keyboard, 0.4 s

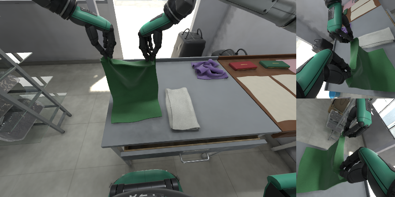R 6 205 369, -3 100 0, -96 -3 29, 1, tips 16 36 125, 24 51 126, 5 52 127, -13 47 122, -27 49 109. L -139 192 359, 3 100 1, -88 3 -48, 0, tips 15 -38 125, 21 -50 126, 2 -47 125, -13 -47 122, -27 -48 109. Base. Head -5 42. Camera 1264, 1 78 63, 100 -1 0

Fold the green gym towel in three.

R> a3 f35 w37 x1 L> a4 f35 w37
